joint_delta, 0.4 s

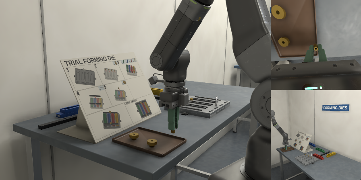R joints -8 31 114 0 34 -6, 408 -14 49, 0 0 -100, 25 -97 0, 12. Torso joints 483. Base. Camera -199 644 358, 76 -62 -21, -63 -77 0

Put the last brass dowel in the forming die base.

R648535376498589355488
